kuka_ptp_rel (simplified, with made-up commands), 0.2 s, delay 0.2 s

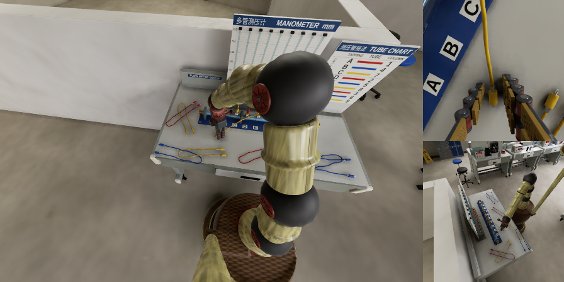R joints -25 20 7 113 -8 40 -89, 510 196 22, 4 -8 -100, -87 -49 1, 30. Torso joints 72. Base. Camera 42 200 746, 49 5 -87, 10 -100 0

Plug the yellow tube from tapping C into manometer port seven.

GRIP(0.2)
